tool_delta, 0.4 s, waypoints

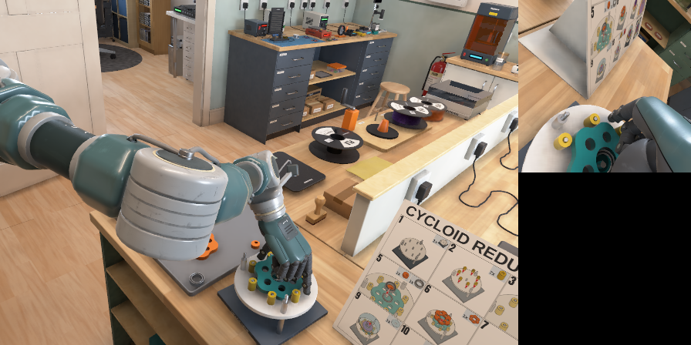R 116 561 565, -6 100 7, 77 9 -63, 71, tips 15 -12 123, 15 105 124, 6 43 74, -10 40 66, -22 39 60. Base. Camera 659, 6 51 86, 99 -12 0

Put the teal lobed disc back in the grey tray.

R499500501500500500501t500499500i500499500m500500499r500500500l500501500
